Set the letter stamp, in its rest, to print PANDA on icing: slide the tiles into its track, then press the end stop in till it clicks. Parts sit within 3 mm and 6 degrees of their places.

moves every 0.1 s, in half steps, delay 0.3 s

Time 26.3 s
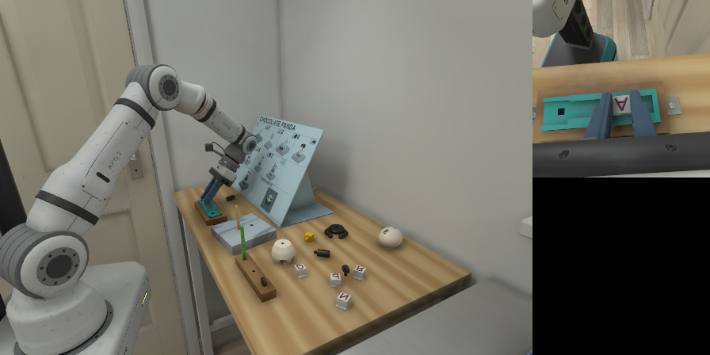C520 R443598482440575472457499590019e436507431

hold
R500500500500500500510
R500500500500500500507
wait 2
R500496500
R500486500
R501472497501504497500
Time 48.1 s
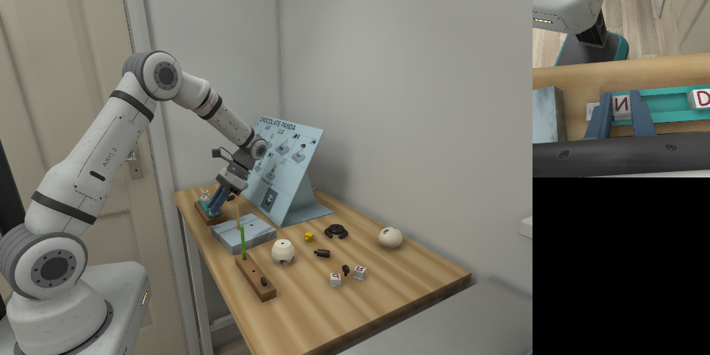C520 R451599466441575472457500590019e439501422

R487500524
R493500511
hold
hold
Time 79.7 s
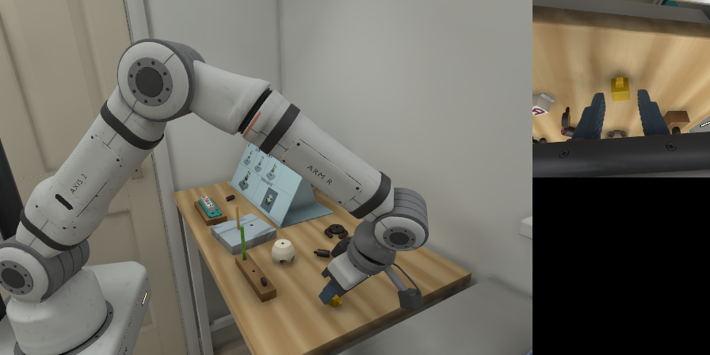C520 R526601371470588537420499439036e464500360

R498478511443502478500
R496482512445502475500
R493486511445502471500
R489490512448498465500
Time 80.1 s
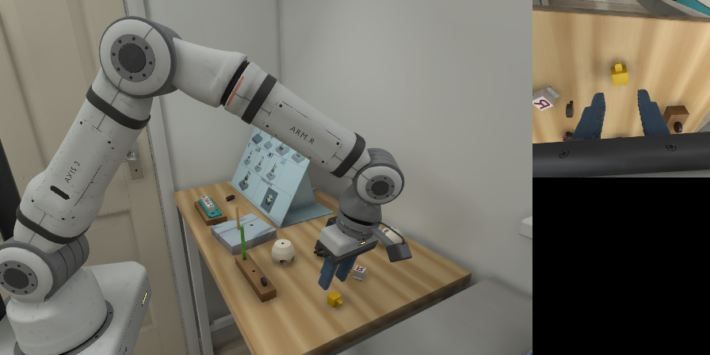C520 R526595373481598507418489444036e455492369

R487496511451496462500
R486500509454492459500
R486502509456488458500
R486502509458486460500
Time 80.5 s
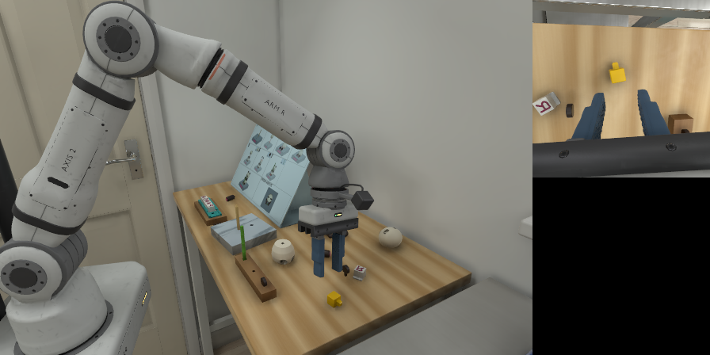C520 R524593376503595469415486449036e445487379

R492502507463484460500
R498502505471484466500
R499502503481488475500
R500502500489494487500
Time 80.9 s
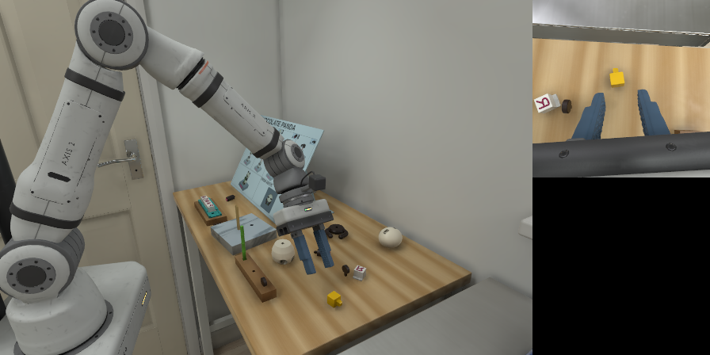C520 R521594378532576443417495445036e440485386

hold
R501500497499500498500
hold
hold
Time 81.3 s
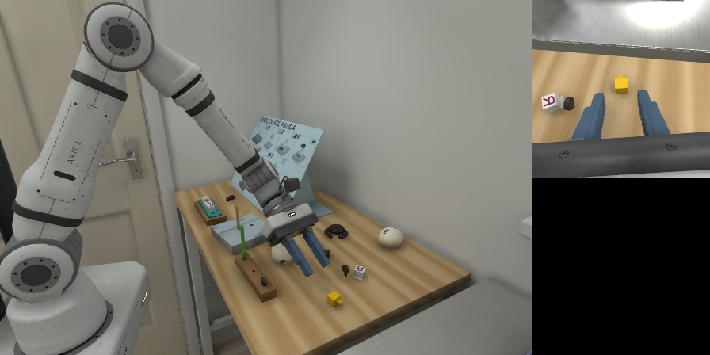C520 R521594378547562438420500439036e440486389

R503504497
R507510491
R513522483
R517532475
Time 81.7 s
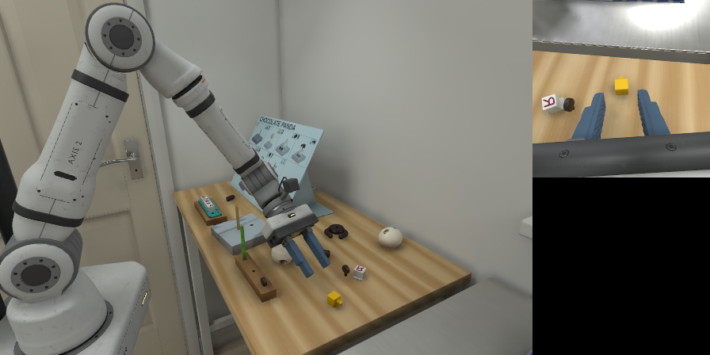C520 R521594378548562438420500439036e440486389

R518538472
R517538475
R513530483
R507520491
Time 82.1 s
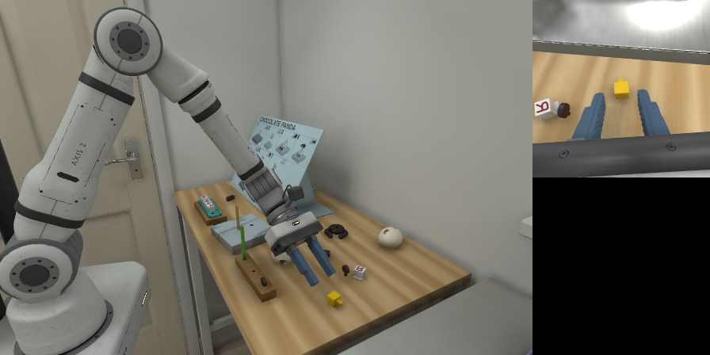C520 R524599374547562437420500440036e446489389

R503508497
hold
hold
hold
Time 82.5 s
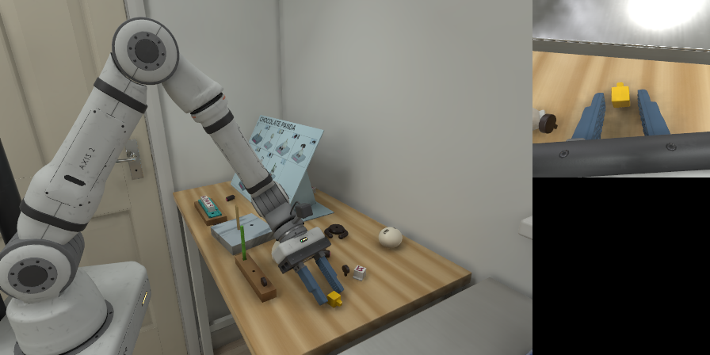C520 R526605371548562437420500440036e450492389

R500500500500500500464
hold
hold
hold
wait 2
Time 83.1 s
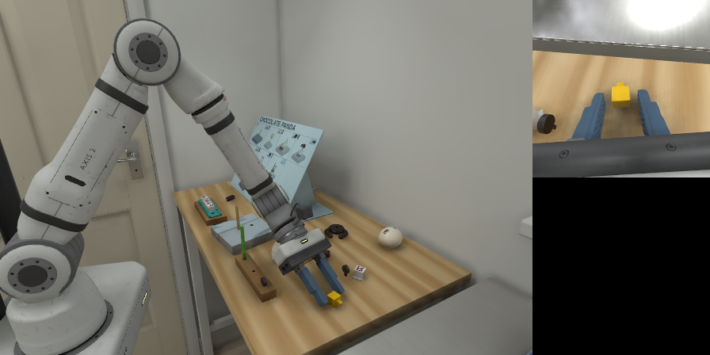C520 R526605371548562437420500439028e450492389

hold
hold
R498484501
R496468508501500504500
R485450531509504507500
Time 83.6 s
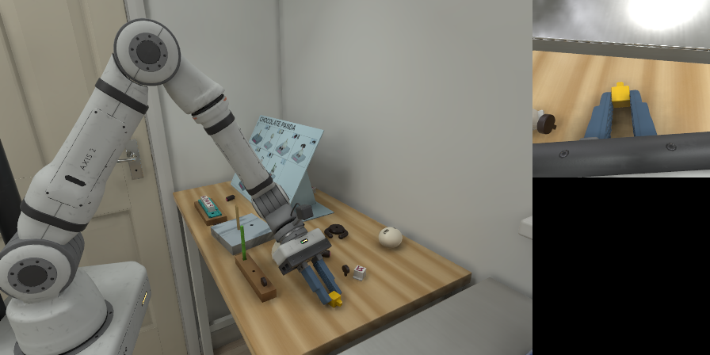C520 R526605371548562437420500439019e450492389

R474438558517506511500
R462434585526506514500
R455440601532508518500
R453448612535508522500
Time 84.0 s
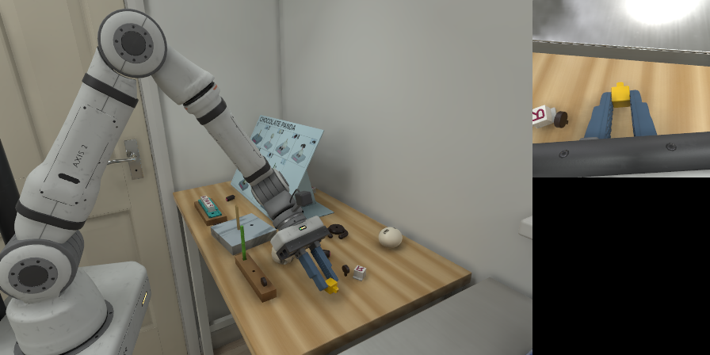C520 R523596377543568440419500441019e442486387

R448458618538506523500
R443470622543506525500
R440478625545506526500
R438486626548506528500
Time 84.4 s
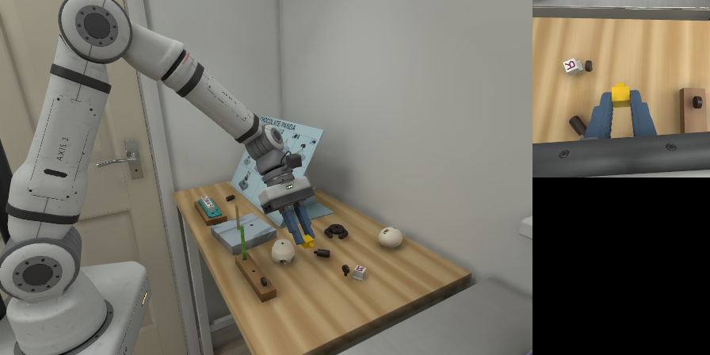C520 R513585400530585457416503445019e430481387

R434492627550506529500
R429498625552506528500
R424504622553506530500
R413514613553506530500
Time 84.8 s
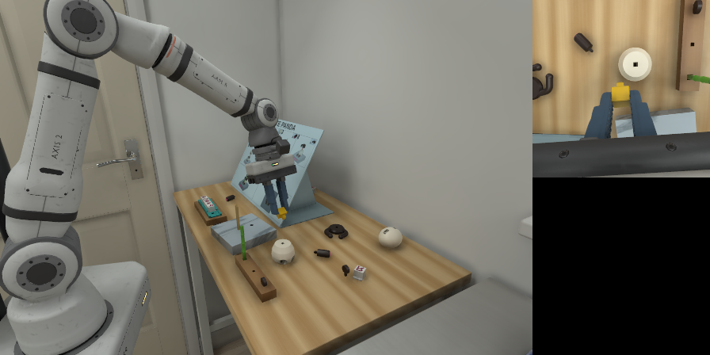C520 R500581426512599488414504450019e426480387

R404522600552506528500
R393532582548504528500
R387538565543502527500
R390542549538502525500
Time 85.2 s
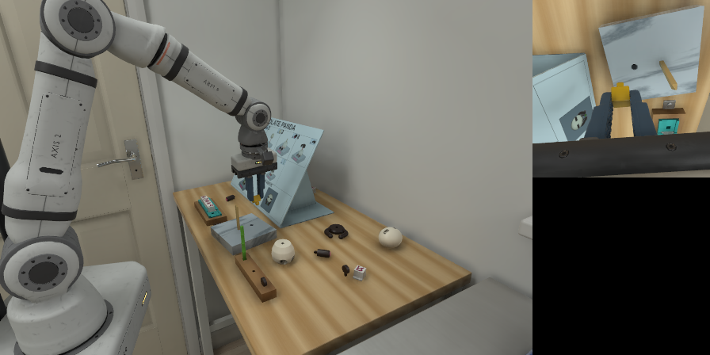C520 R483584450492597525411504455019e423479388

R398542536533502522500
R423534523524502515500
R452524515514500510500
R477510506
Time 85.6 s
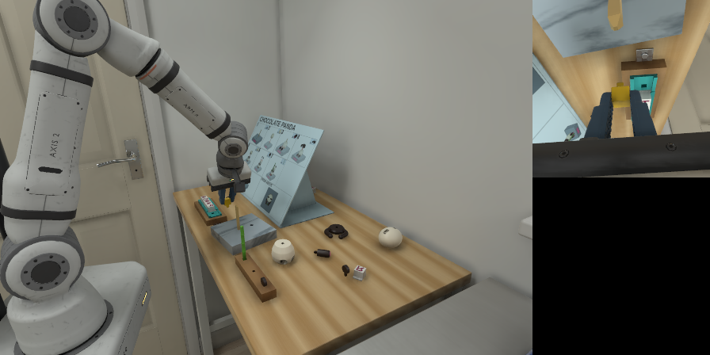C520 R458593462476582552410501457019e422479389

R492504501
hold
hold
hold
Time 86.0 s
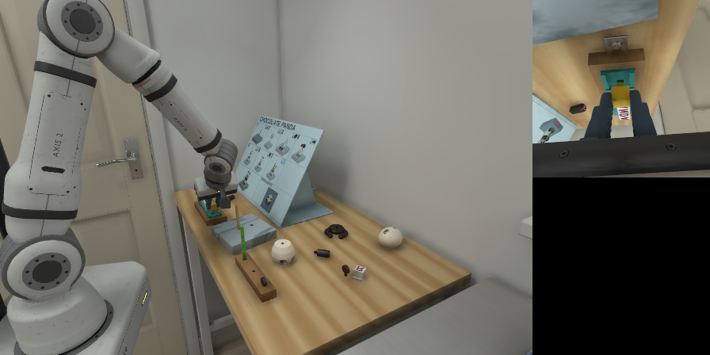C520 R454595463474579555410500457019e422479390

R499504504
R499506509503502501500
R496506512
R496504512
R496504508
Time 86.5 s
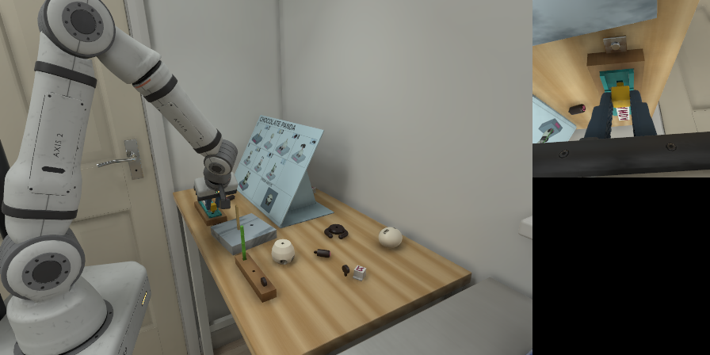C520 R454595464474579556410500457019e423480391

R499506503
R500506500
R500506500
R500506500
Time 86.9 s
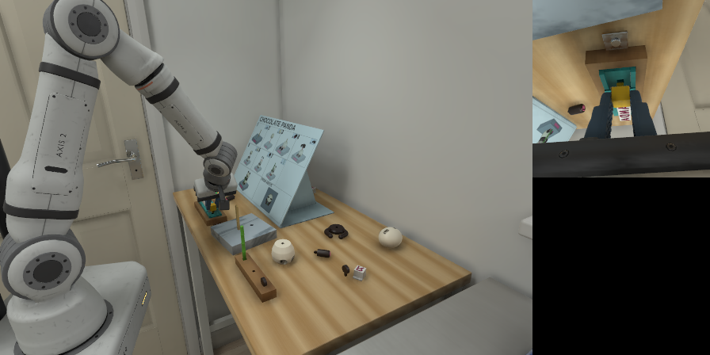C520 R453597466474578556409500458019e424480392

R500508500
hold
hold
hold
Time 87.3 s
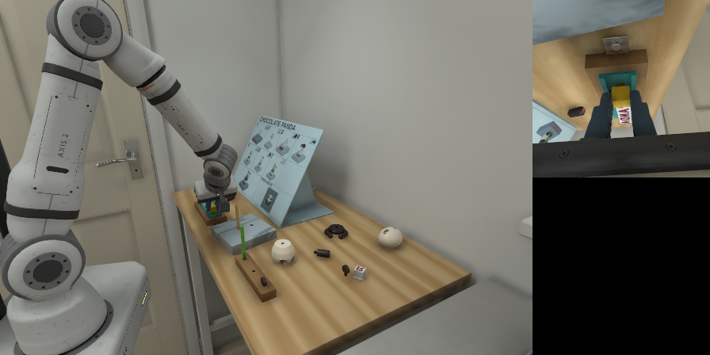C520 R453598466474578556409500458019e425481393

R500504500
R500510500
R500512500
R499512498
R499514498
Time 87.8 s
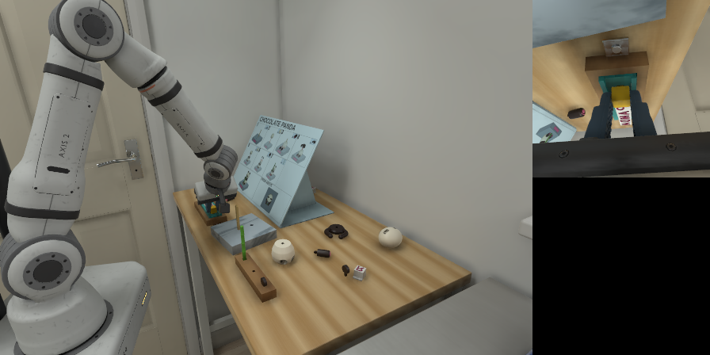C520 R453599466474578556409500458019e425481394

hold
R500514500
R500512500
R500506500
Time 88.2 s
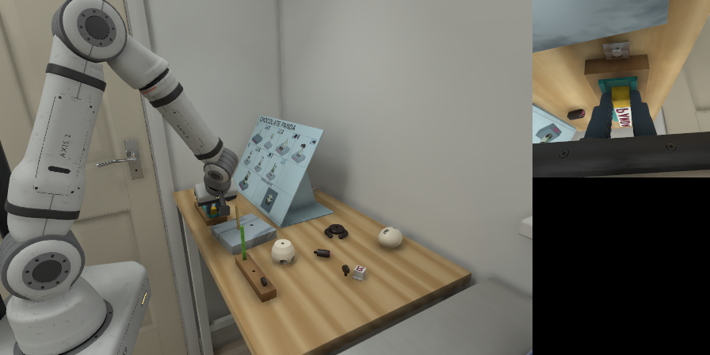C520 R453599466474578557409501458019e426481394

R500500500
R500498500497500499500
hold
hold
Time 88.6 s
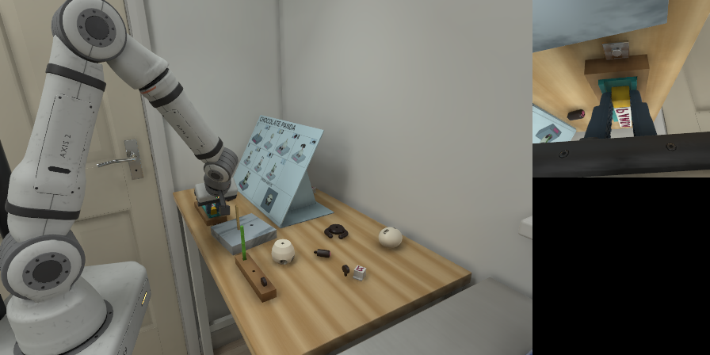C520 R453599466474578556409500458019e425481394

hold
R499498498500500500526
hold
hold
hold
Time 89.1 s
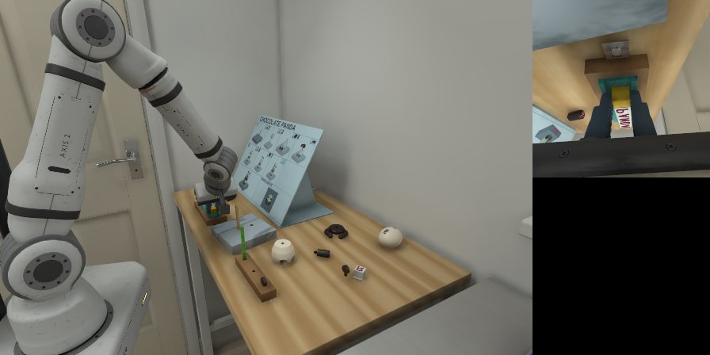C520 R453599466474579556409500458019e425481394

hold
R500500500
R501494497
R504482494
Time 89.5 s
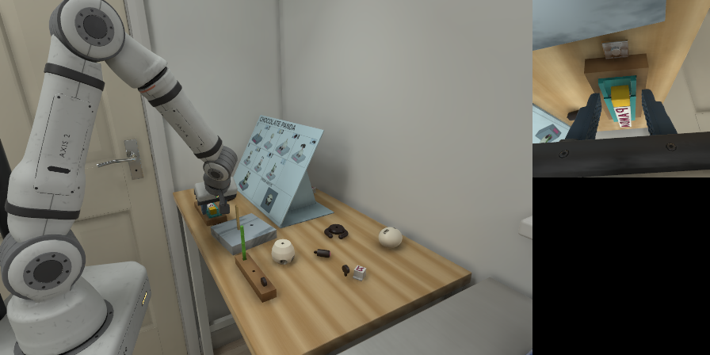C520 R453599466474579556409500458045e425481393

R509462482
R515440469
R521428457
R525428451
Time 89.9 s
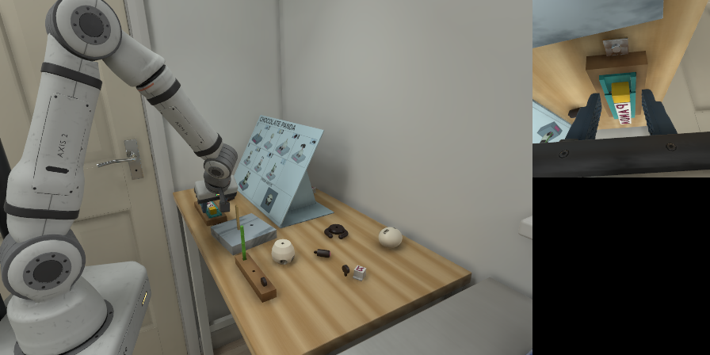C520 R454595464474579556409500458045e423480391

R523440456
R514458468
R507478483
R504492494
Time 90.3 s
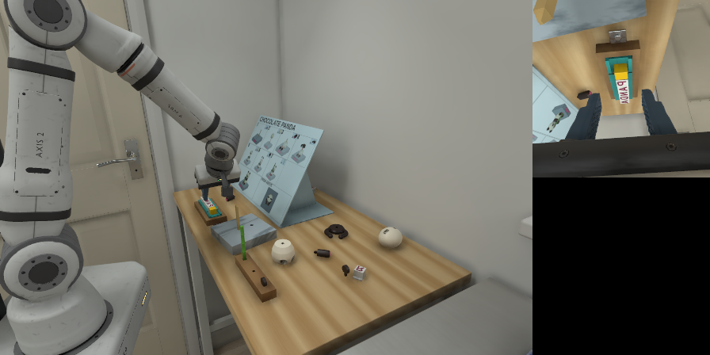C520 R459581454474579556409501458045e415476381

hold
R500500500
hold
hold
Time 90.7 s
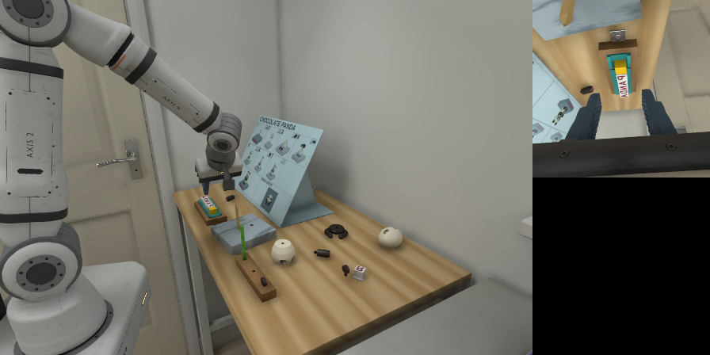C520 R460578452474579556409500458045e413475379

hold
hold
hold
hold
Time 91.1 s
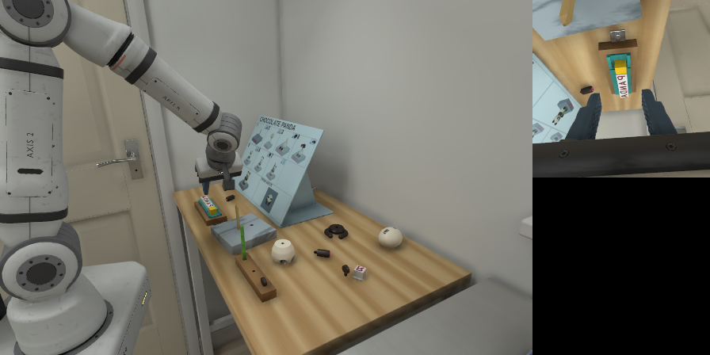C520 R460578452474579556409500458045e413475379

hold
hold
hold
hold
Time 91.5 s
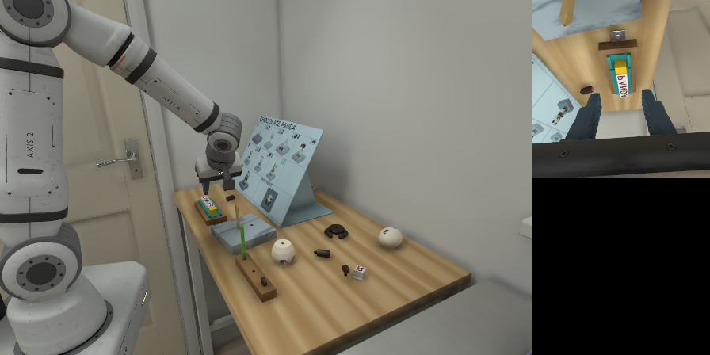C520 R460578452474579556409500458045e413475379

hold
hold
hold
hold
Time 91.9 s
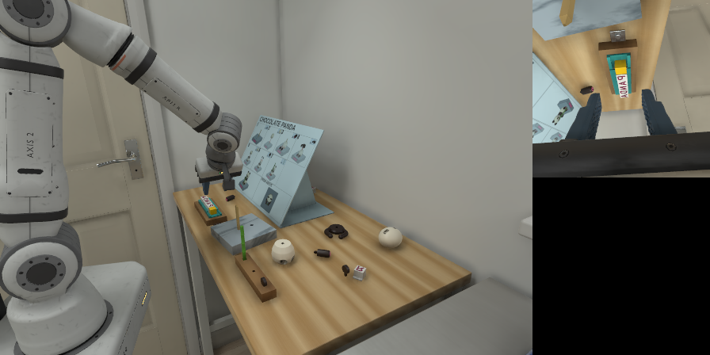C520 R460578452474579556409500458045e413475379

done
